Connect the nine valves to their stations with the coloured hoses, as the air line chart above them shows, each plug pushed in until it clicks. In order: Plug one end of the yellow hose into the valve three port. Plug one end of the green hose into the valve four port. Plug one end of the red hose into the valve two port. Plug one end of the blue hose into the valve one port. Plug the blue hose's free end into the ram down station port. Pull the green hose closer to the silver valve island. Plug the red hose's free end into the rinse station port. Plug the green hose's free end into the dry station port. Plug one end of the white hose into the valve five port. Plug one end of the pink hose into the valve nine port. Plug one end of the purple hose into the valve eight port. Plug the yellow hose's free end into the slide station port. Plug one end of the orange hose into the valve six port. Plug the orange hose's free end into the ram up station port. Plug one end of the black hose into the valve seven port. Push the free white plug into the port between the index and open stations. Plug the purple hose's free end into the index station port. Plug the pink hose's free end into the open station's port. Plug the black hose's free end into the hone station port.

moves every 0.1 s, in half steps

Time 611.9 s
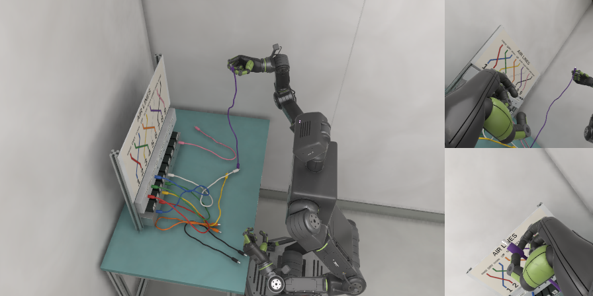C550 R502785587427508432431489572002t522534606i519558608m506545562r490544556l478542551e568856621 L526875455510490599587549496017t517475606i517431608m506456575r490460566l479461559e615894408

Rt499511495i502489494
hold
hold
hold
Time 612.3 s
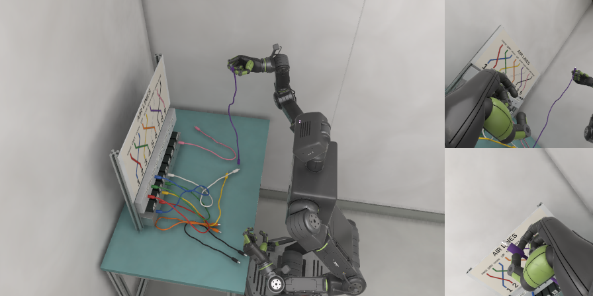C550 R502785587427508432431489572002t521534606i518558608m506545562r490544556l478542551e568856621 L526875455510490599587549496017t517475606i517431608m506456575r490460566l479461559e615894407

hold
hold
hold
hold
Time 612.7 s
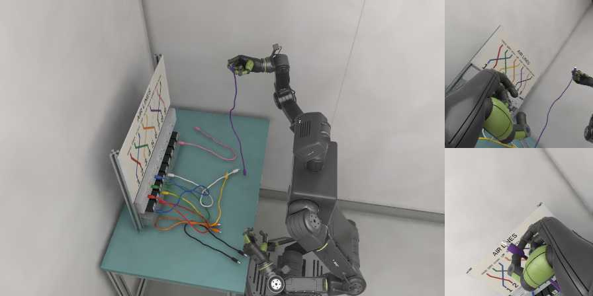C550 R502785587427508432431489572002t521534606i518558608m506545562r490544556l478542551e568856621 L526875455510490599587549496017t517475606i517431608m506456575r490460566l479461559e615894408

hold
hold
Rt499510495i502489493
hold
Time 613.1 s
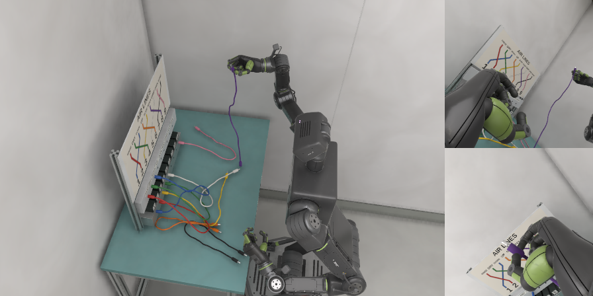C550 R502785587427508432431489572002t521534606i518558608m506545562r490544556l478542551e568856621 L526875455510490599587549496017t517475606i517431608m506456575r490460566l479461559e615894408

hold
hold
hold
hold
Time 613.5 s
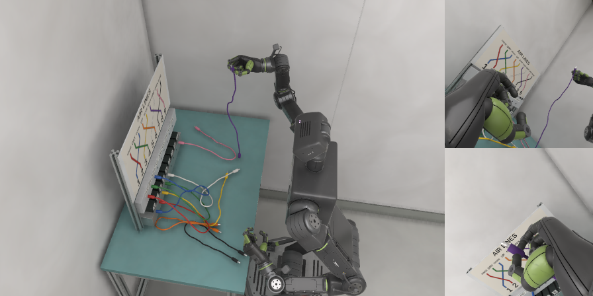C550 R502785587427508432431489572002t520534606i518558607m507545562r490544556l478542551e568856621 L526875455510490599587549496017t517475606i517431608m506456575r490460566l479461559e615894408

hold
hold
hold
hold
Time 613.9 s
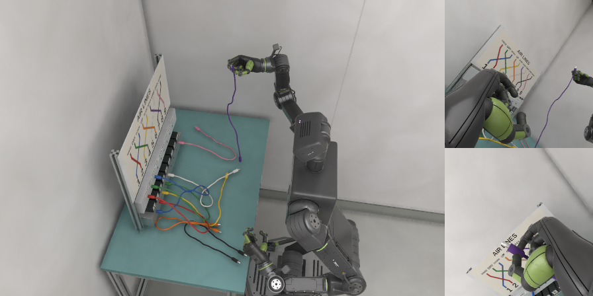C550 R502785587427508432431489572002t520534606i518558607m506545562r490544556l478542551e568856621 L526875455510490599587549496017t517475606i517431608m506456575r490460566l479461559e615894408

hold
R502500512500504498500
R505504530499510496500
R510508545501516496500
